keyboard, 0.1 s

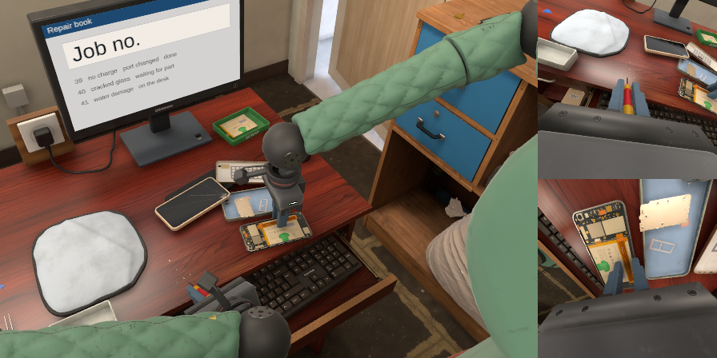R 55 803 676, 0 100 0, -34 0 94, 17. L -97 754 463, -53 50 68, 79 0 61, 13. Base. Camera 824, 3 71 70, 100 -4 0

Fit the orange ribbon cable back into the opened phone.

R> x17 L> x13
